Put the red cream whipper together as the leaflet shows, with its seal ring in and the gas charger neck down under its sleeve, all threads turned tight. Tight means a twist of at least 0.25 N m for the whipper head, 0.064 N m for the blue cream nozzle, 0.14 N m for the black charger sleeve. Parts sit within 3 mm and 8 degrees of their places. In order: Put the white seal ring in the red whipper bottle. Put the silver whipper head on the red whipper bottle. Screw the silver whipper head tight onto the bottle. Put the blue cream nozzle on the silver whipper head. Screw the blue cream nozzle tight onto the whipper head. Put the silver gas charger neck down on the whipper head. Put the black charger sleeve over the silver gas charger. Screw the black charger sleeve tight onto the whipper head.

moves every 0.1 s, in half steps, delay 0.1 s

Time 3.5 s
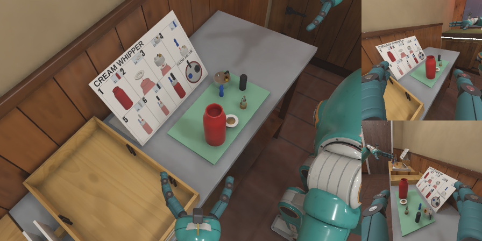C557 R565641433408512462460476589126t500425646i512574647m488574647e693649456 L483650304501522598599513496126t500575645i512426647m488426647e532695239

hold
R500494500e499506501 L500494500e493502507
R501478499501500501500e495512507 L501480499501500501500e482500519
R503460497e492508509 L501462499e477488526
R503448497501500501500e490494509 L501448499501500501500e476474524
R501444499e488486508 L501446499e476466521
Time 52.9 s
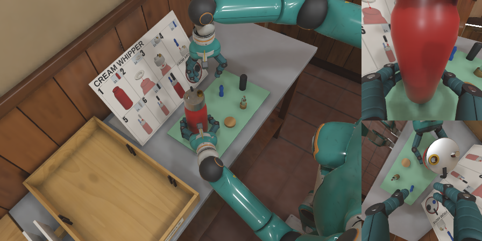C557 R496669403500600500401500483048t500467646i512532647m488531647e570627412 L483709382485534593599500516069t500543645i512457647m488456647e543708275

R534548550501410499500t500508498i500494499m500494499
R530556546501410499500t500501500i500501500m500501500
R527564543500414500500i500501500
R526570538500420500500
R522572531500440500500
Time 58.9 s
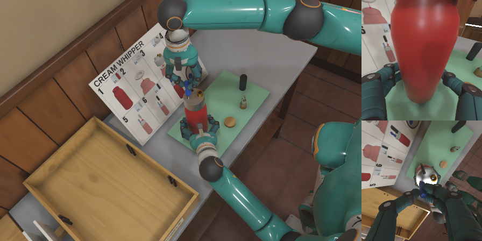C557 R478656382502600500600498490006t500488645i512511647m488511646e550612382 L483709382485534593599500516069t500543645i512457647m488456647e543708275

R497522503
R499520501
R500512500
hold
Rt500509497
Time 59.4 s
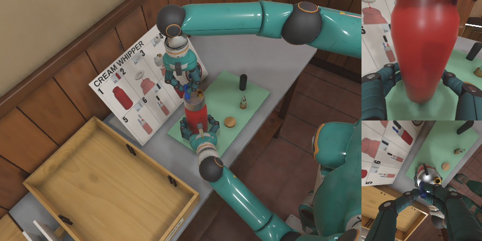C557 R478660382502600500600498493006t500488645i512511646m488511646e550614383 L483709382485534593599500516069t500543645i512457647m488456647e543708275

Rt500510496i500491496m500493497
R500504500500506500500t500512495i500489496m500491497
R500504500500526500500i500489495m500491496
R500504503500552500500
R500504503500580497500
R500504503499600499500e501498501
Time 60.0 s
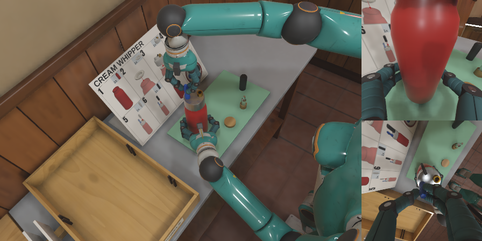C557 R478660383501600499594498467005t500488645i512510646m488511646e550614382 L483709382485534593599500516069t500543645i512457647m488456647e543708275

R501504501500608500500
R503504503500612500500
R501504501499612499500
R501504501499612499500
R503504500499612499500e505500514
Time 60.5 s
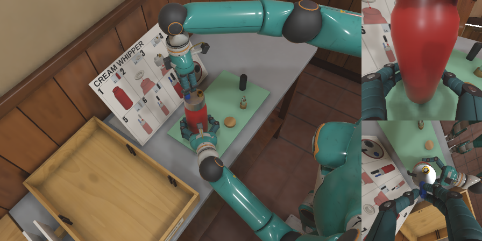C557 R478660383500600497524497403005t500488645i512510646m488511646e551615385 L483709382485534593599500516069t500543645i512457646m488456647e543708275

R503504500499612499500
R501504499499612499500
R501504499499612499500
R501504499500612500500
R501504499500612500500e505500514
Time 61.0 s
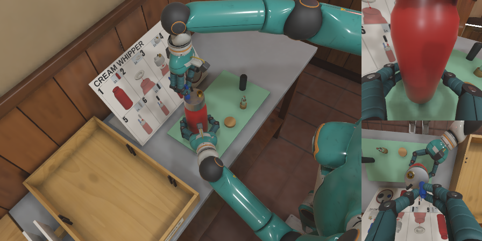C557 R478660383498600497429497429005t500488645i512510646m488511646e553616389 L483709382485534593599500516069t500543645i512457646m488456647e543708275

R500504497499612499500
R499504499497612500500
R499504499500612500500
R499504499500612500500
R499504499499612499500
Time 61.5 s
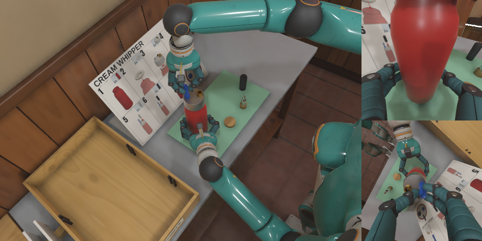C557 R479660382497600500403497523005t500488645i512510646m488510646e553616390 L483709382485534593599500516069t500542645i512457646m488456647e543708275

R499504499499614499500e499496496
R499504499500614500500
R497504500500612500500
R497504500500612500500
R497504500500610500500
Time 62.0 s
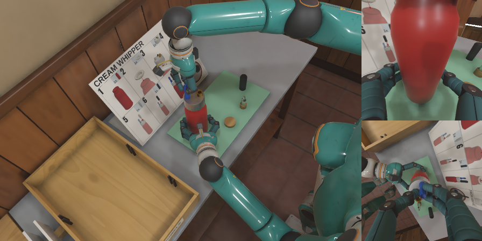C557 R478660382498600502470498595005t500488645i512510646m488510645e552615388 L483709382485534593599500516069t500542645i512457646m488456647e543708275

R497504500499610499500
R497504503499612499500e495496486
R497504503500612500500
R497504503500610500500
R499504501500596500500
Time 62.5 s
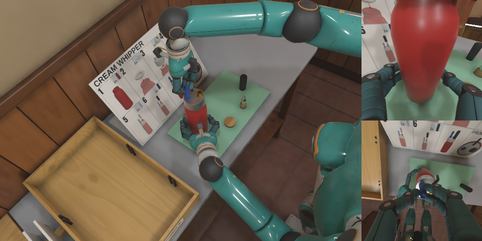C557 R478660382500600502565499576005t500488645i512510646m488511645e551615385 L483709382485534593599500516069t500543645i512457646m488456647e543708275

R499504501500576500500
R500504503500546500500
hold
hold
hold
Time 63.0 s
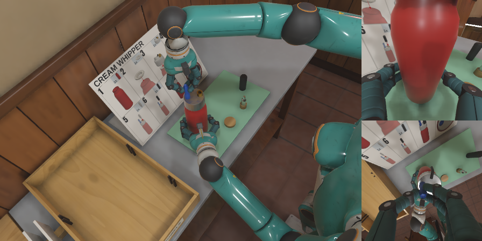C557 R478660382501600501592499539005t500488645i512510646m488511645e550615384 L483709382485534593599500516069t500543645i512457646m488456647e543708275

R500504500499506499500t500506497i500495498m500496498
R500504500499510499500t500499500i500499500m500499500
Rt500498500i500501500m500501500
R500504500500498500500t500497500i500503500m500503500
R500502500500476500500t500497500i500504500m500504500
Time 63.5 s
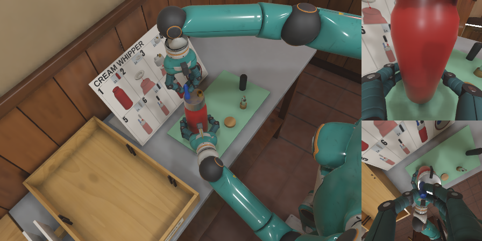C557 R478660382501600501593498535008t500486645i512511646m488512646e550615384 L483709382485534593599500516069t500543645i512457646m488456647e543708275

R500502500499450501500t500495500i500507500m500507500
R501500499499422501500t500495500i500508500m500508500
R501498499499402501500i500505501m500504501e505494509
R503498500499392501500
R503498500499390501500
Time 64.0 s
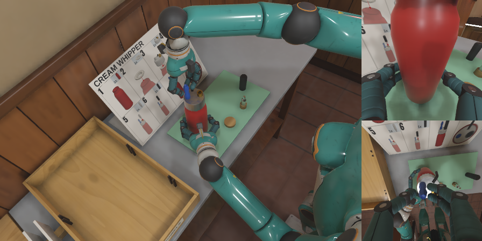C557 R478660382500600501553500585022t500480645i512520647m488520646e551615386 L483709382485534593599500516069t500543645i512457646m488456647e543708275

R501502499499390501500
R501500499499390501500
R501500501500388500500
R501500501500390500500e501494501
R501500501500390500500
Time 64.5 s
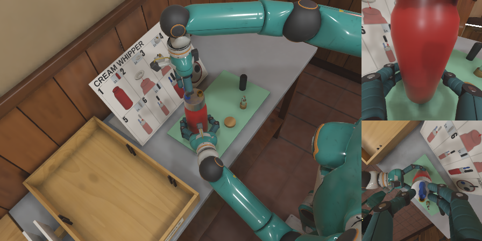C557 R478660382500600499455500589023t500480645i512520647m488519647e552615387 L483709382485534593599500516069t500543645i512457646m488456647e543708275

R501500501501390501500
R501500501501392501500
R501500501500390500500
R501500501500390500500
R499502501500388500500e501494499
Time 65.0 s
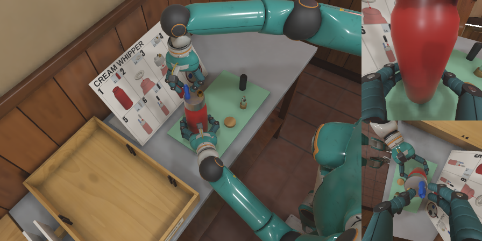C557 R479660382500600499400500509023t500480645i512520647m488519647e552615388 L483709382485534593599500516069t500543645i512457646m488456647e543708275

R500502503500388500500
R499498501500390500500
R499500501501390501500
R499500501501390501500
R499502501500390500500
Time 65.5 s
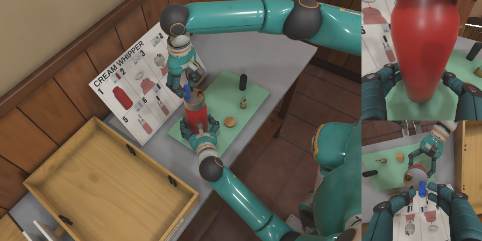C557 R478660383499600500441499419023t500480645i512520647m488519647e552615388 L483709382485534593599500516069t500543645i512457646m488456647e543708275

R499500499500390500500
R499500499500388500500e500494494
R499500501501388501500
R497500500501390501500
R499502499500390500500
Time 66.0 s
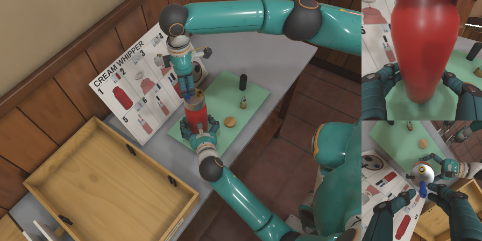C557 R478660383499600500539500408023t500480645i512520647m488519647e552614386 L483709382485534593599500516069t500543645i512457646m488456647e543708275

R499500499500390500500
R499500499500392500500
R500500497500404500500
R500500497501424501500e503494503 Lt500469493m500526495
R500500500501458501500
